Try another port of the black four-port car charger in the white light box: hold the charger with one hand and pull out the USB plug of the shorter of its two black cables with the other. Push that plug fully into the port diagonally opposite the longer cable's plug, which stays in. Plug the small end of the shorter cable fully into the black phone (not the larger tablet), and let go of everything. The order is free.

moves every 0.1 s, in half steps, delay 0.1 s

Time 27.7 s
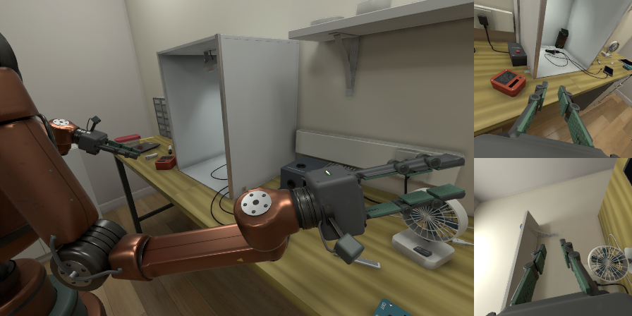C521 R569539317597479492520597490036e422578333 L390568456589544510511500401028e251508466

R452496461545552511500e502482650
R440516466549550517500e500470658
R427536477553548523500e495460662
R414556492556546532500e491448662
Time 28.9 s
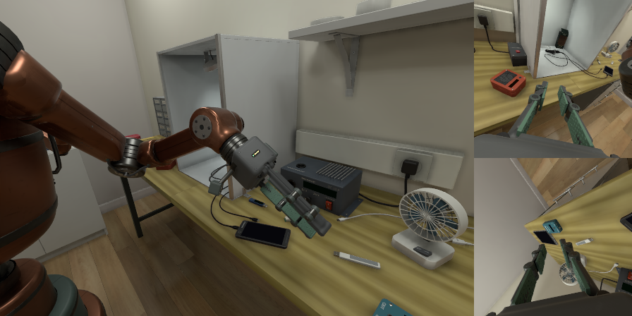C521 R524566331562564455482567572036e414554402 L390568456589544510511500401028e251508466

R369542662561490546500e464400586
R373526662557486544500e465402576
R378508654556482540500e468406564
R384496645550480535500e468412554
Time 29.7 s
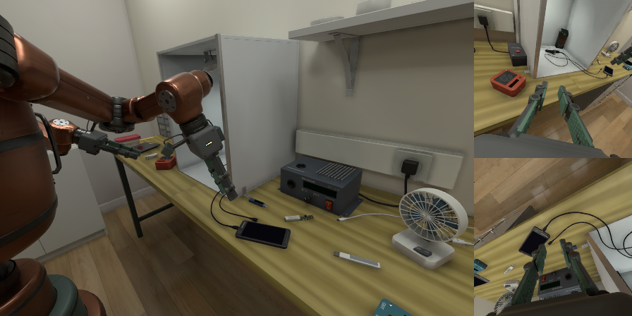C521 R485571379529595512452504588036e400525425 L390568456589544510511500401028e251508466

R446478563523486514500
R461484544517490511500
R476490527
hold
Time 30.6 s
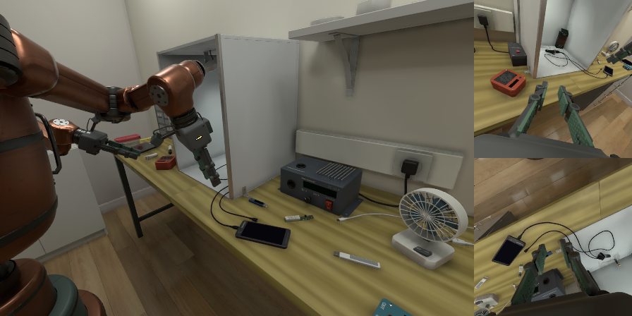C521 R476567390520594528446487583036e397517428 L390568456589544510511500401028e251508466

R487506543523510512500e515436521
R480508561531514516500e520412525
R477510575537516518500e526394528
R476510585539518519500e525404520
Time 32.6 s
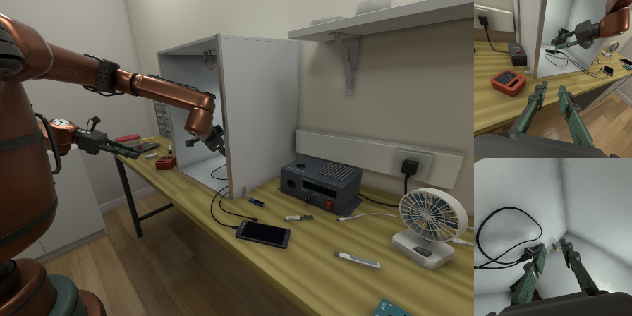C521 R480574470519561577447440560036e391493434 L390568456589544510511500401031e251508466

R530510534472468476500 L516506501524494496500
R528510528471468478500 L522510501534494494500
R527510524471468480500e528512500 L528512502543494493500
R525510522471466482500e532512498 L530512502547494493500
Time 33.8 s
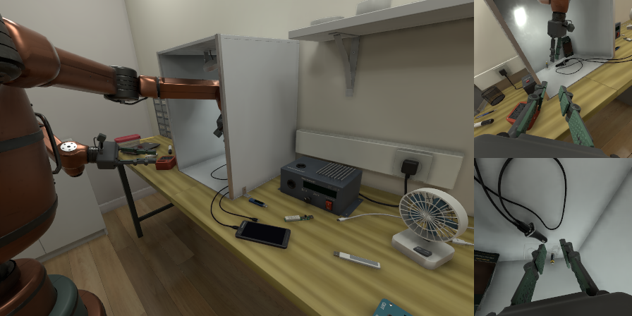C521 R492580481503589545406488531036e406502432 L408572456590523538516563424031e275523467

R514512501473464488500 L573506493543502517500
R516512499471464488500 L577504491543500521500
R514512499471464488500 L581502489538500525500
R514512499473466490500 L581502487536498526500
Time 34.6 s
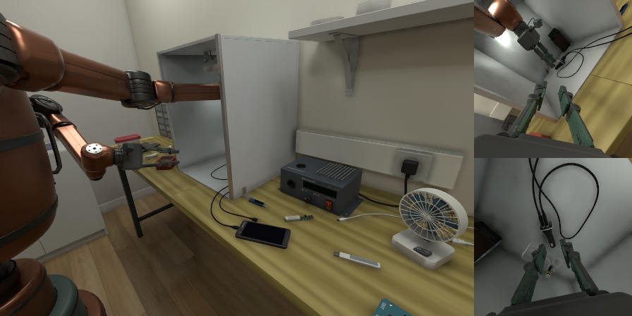C521 R496583481502598517400503495036e418507429 L431574453584525548498590456031e306522465

L502500500502500502500e510490501
Le506492502
L500500498
hold
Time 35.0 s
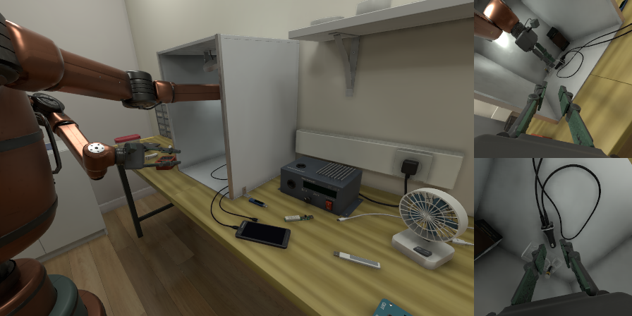C521 R497583481502599516400503494036e419507429 L432574453584526548497590457031e309520464

R498504500500502500490
R500514500500502502500
R504528500500502504500e518504493
R506540500500504504500e527508492
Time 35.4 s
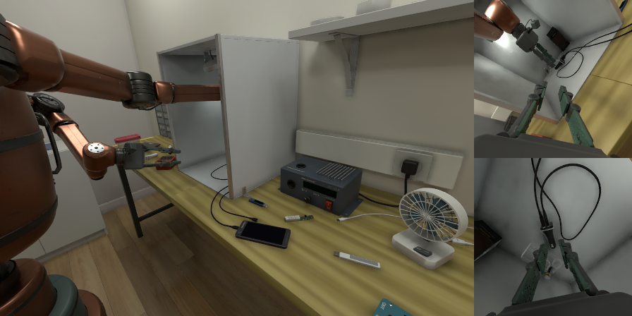C521 R497585481502599516400503494027e420507429 L432574453584526548497590457031e310520464

R504542502
R502538504
R500526504
hold
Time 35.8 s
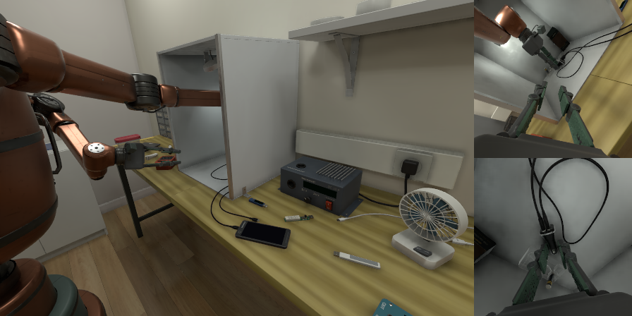C521 R497591481500599516400501496026e423509427 L432574453584526548497590457031e310520464

R500504500502500500500
R500500500
hold
hold
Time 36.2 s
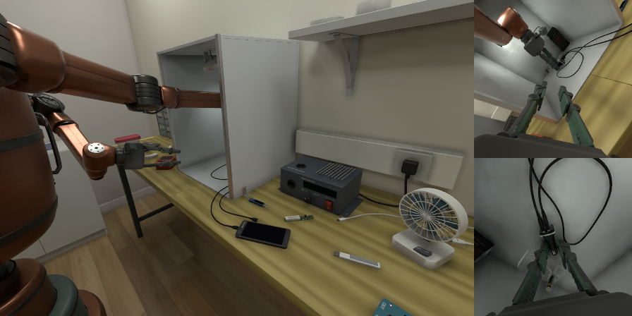C521 R497593482500599517400501496026e424510427 L432574453584526548497590457031e310520464

R500500500500500500474
hold
hold
hold
hold
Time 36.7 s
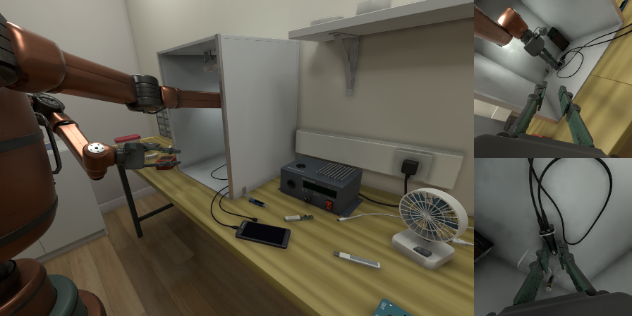C521 R497593482500599517400501496019e424510427 L432574453584526548497590457031e310520464

hold
hold
hold
hold
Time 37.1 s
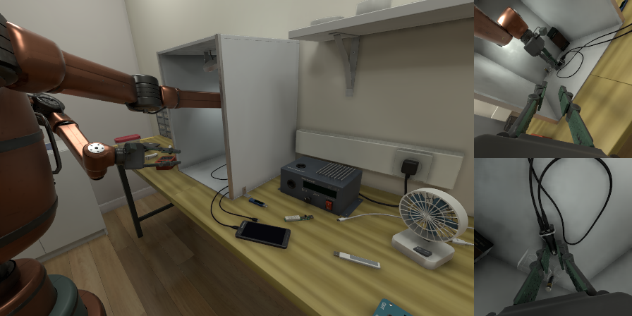C521 R497593482500599517400501496018e424510427 L432574453584526548497590457031e310520464

hold
R498486498 L509494493502498504500
R498474498 L517490485506496506500
R494462496498508500500 L530480474509492513500
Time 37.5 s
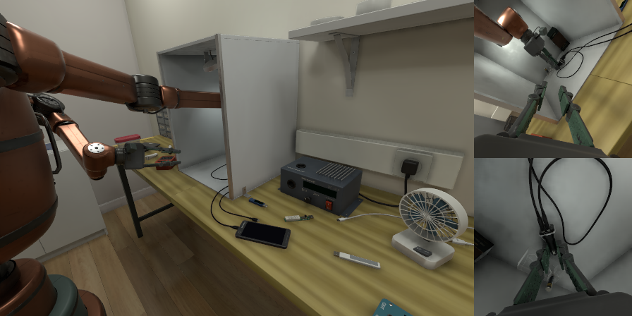C521 R497593482500599517400501496018e424510427 L432574453584526548497590457031e310520464

R490462493496516502500 L538476464513488517500
R485468487492528503500 L545472459515486521500
R479478483490538503500 L547474455515484521500
R475486480488544505500 L547472457515484521500
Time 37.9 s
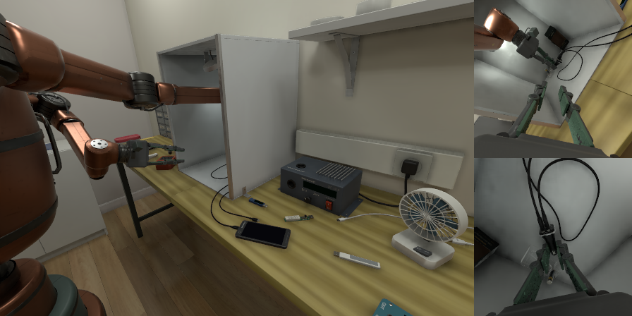C521 R496587481501599515400500504018e421508428 L438570448579529554491592463031e321519461

R473490480488546505500 L545474457515486521500
R475488480488546503500 L543474461515486521500
R473490478488546503500 L540480465515488521500
R473490480488546503500 L538482474513488517500
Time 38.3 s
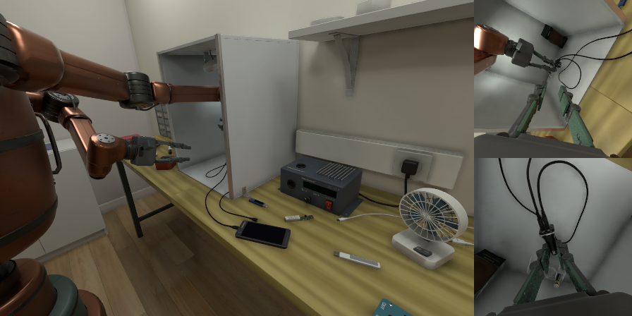C521 R492585478501600508404499529018e416507429 L446566441570533563483594470031e335517453

R475488478488546505500e482490503 L533488482511488517500
R473490480488546505500e484490503 L528496494509490513500
R475490478488546505500e488490503 L524500502509492513500
R473492478488546505500e488494503 L519508511507494511500
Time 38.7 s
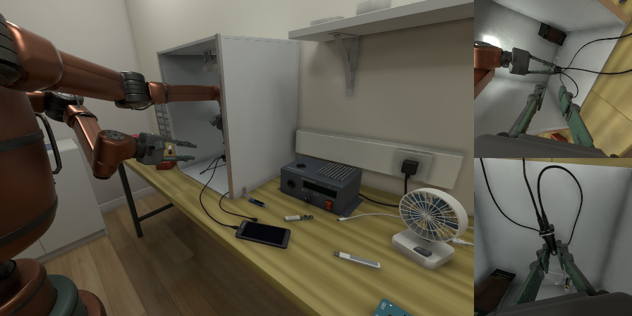C521 R488583474501600501415500553018e413507430 L452564438562535570476594475031e346515445

R473490480488546503500 L517512517507494509500
R473488480488546503500 L517514521505494508500
R473488480488546505500 L515514521505494508500
R473488480490546505500 L513512521505496508500
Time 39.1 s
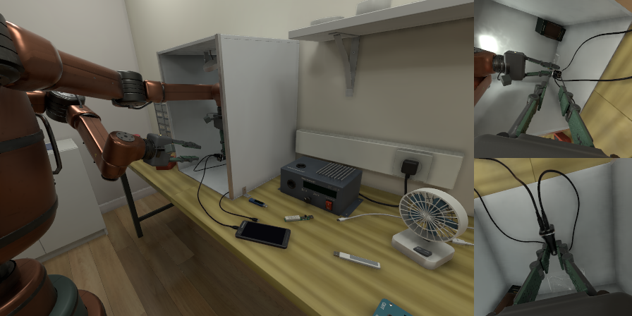C521 R484582471498600495432502574018e410506431 L455566440557535574471593478031e350515441

R475490480490544505500 L511512519506496506500
R479492483492536503500 L507508512
R485494487492528501500 L504504506
hold
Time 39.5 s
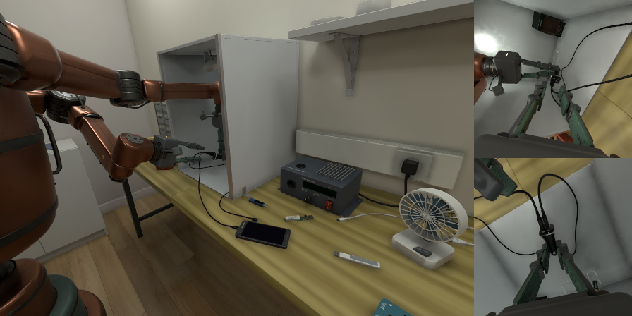C521 R480580468493599490453505588018e409505431 L457568443554535577468593480031e352515439

R494498498498508502500
hold
hold
hold
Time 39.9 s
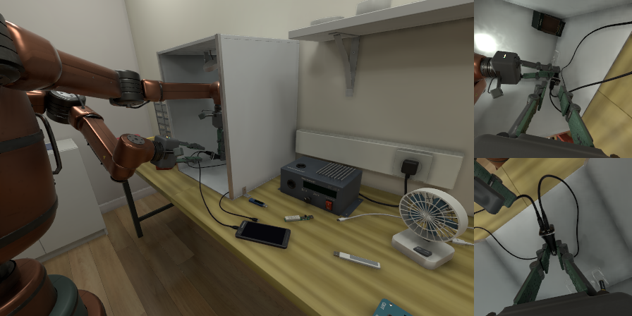C521 R479580467492599489459507591018e409505431 L457568444553535577468593480031e352515438

L506498504500500500493
L513498509
L521506521500500502500
L524514534502502502500
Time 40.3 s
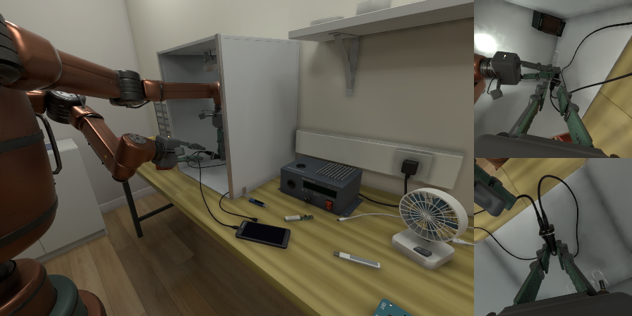C521 R478580467492599489459507591018e409505431 L459568444553535577468593480024e352515438

L521520541
L519522543
L518520537
L518514531
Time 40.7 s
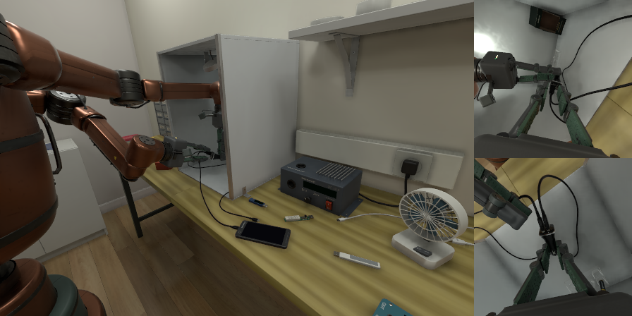C521 R479580467492599489459507591018e409505431 L462571451553535577467592481024e353516437

L516510525
L515508521
L509506513
hold
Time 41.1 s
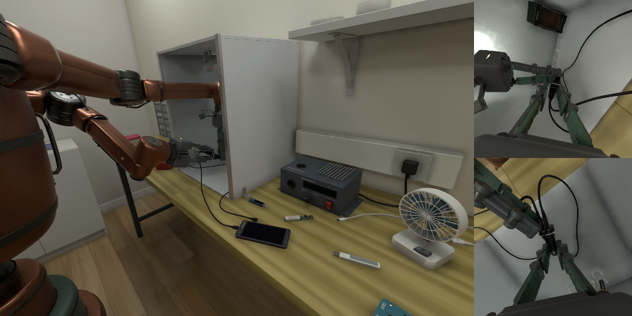C521 R479580467492599489459507591018e409505431 L465573455553535577467592481024e354516436

hold
hold
L500500500500500500476
hold
hold
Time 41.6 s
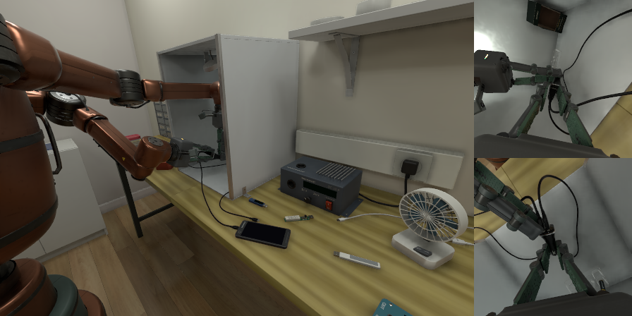C521 R478580467492599489459507591018e409505431 L466573456554535577467592481022e354517435

hold
L498498500
hold
hold
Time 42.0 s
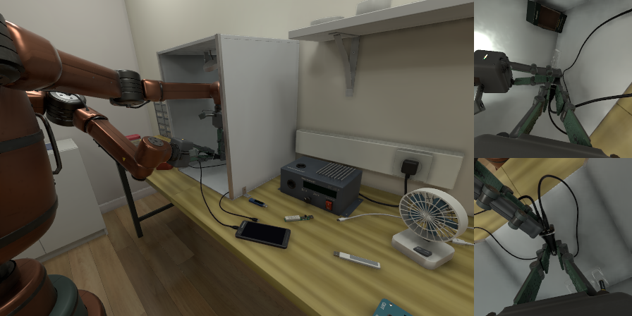C521 R479580467492599489459507591018e409505431 L466574456554535577467592481014e354517435

hold
hold
hold
L496498498
L494496498
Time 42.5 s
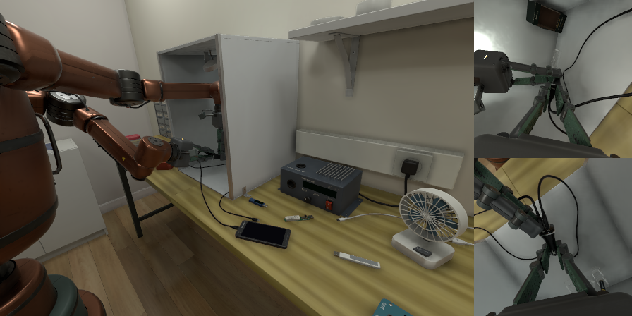C521 R478580467492599489459507591018e409505431 L466574456554535577467592481013e354517435

L492494495
L490494495
L488494493
L486494493
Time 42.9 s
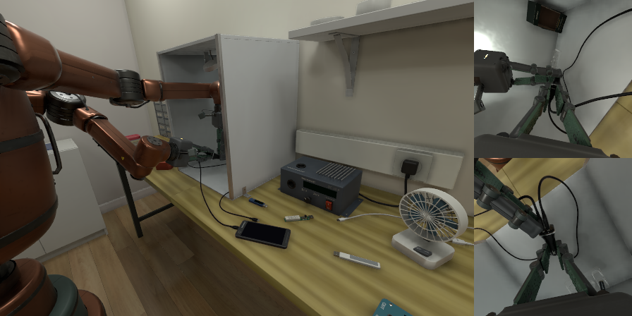C521 R478580467491599489459507591018e409505431 L465573456554535576467592481013e354516436

L486492493
L486492493
L486492493
L486492493
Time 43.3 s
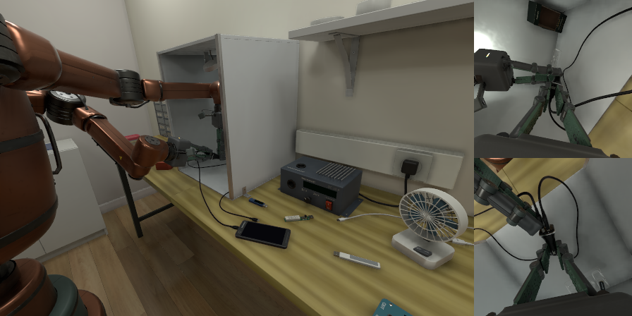C521 R478580467491599489459507591018e409505431 L464573455554535576467592481013e353516437

hold
L496498498
hold
hold
L496506496
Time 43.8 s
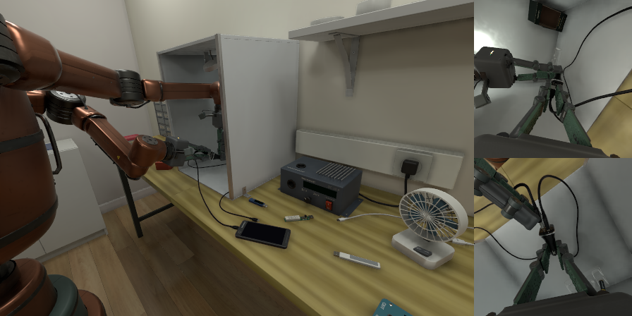C521 R479580467492599489459507591018e409505431 L462572454554535577467592481013e352516438

L494514496
L494522496
L496524496
L500518498
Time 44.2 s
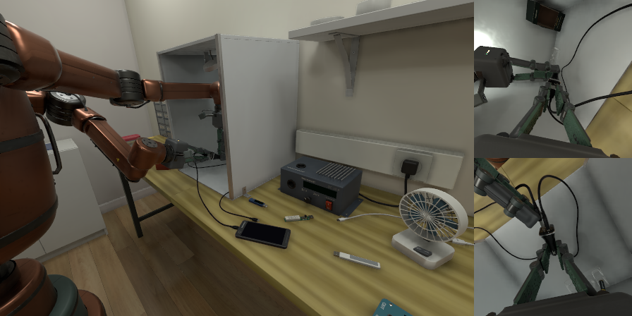C521 R479580467492599489459507591018e409505431 L462574454554535577467592481013e352517438

L504512500
L508506505
L508504505
L508504503
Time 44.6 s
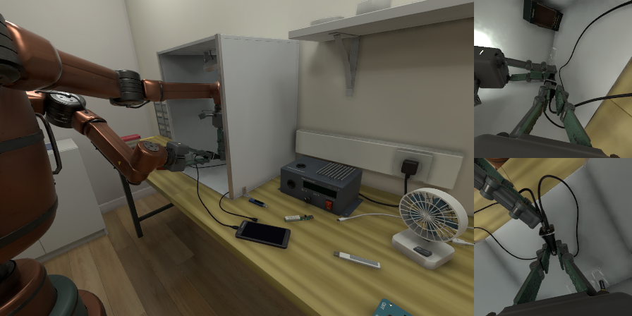C521 R479580467492599489459507591018e409505431 L462577454553535577467592481013e353518436

L510504503
L510504503
L512504505
L512504505
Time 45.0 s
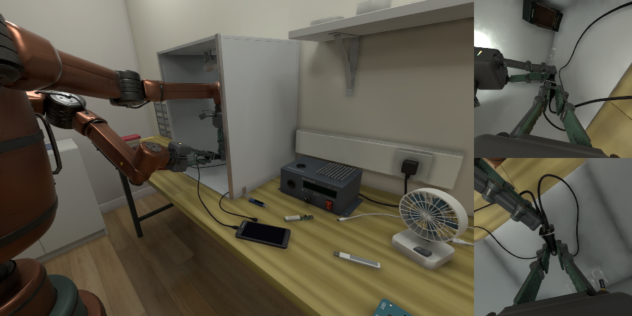C521 R479580467493599489459507591018e409505431 L464577454553535577467592481013e353519435

L512506507
L514506507
L514506507
hold
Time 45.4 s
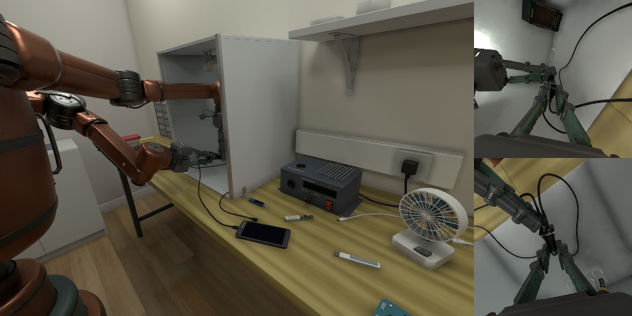C521 R480580467493599490460507591018e409505431 L465578455553535577467592481013e354519433

hold
hold
R490496497 L502500502
L498498500
L494496500
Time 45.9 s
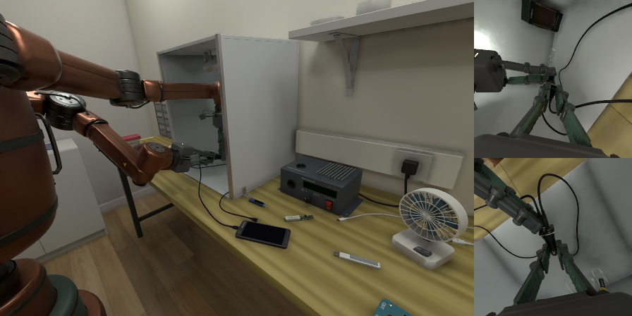C521 R480580467493599490460507591018e409505431 L466578455553535577467592481013e355519433

L492494499
L492494499
L492496497
hold
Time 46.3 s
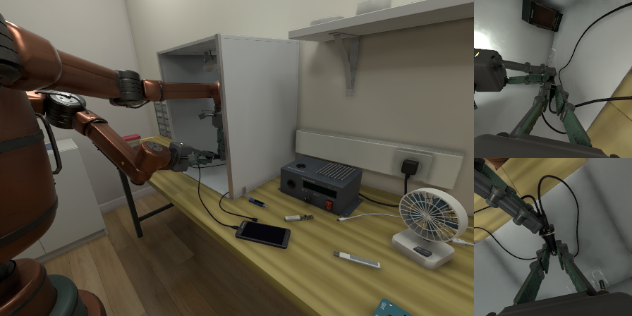C521 R478580467492599489459507591018e409505431 L464577455554535577467592481013e354519435

hold
hold
L500498500
L502500500500500500513
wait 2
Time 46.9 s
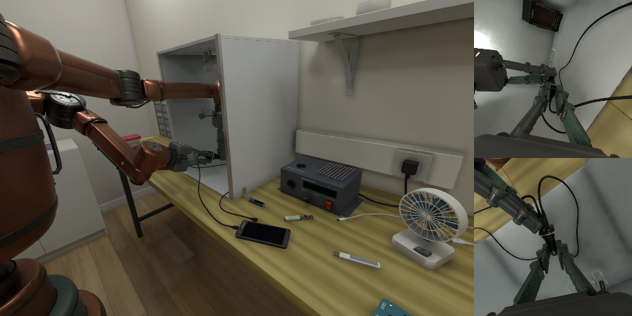C521 R478580467491599489459507591018e409505431 L464577455554535577467592481014e353519435

hold
hold
hold
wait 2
L494496494
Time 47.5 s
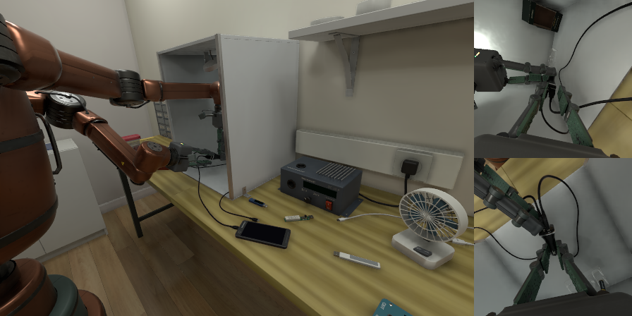C521 R479580467492599489459507591018e409505431 L464577455554535577467592481027e354519435

L489492485
L478484470
L471476458
L463462445
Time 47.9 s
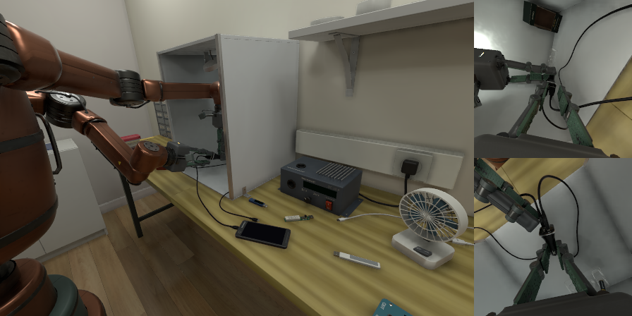C521 R478580467492599489459507591018e409505431 L462576452554535576467592481027e353518436

L460450439e499472518
R502500500500494500500 L458444441e505456516
R506502504502488498500 L461446445e507458512
R514504507506476498500 L469456458
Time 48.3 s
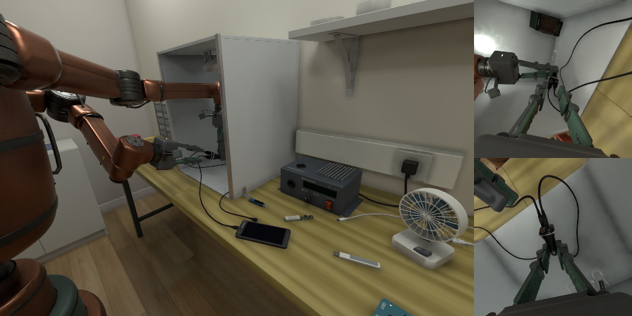C521 R479580467492599489458507591018e409505431 L456568443554535576467592481027e352514439

R519506511508466497500 L480470471
R523506514510460497500 L489482485
R523506516510458495500
R525506516512456495500 L498496498
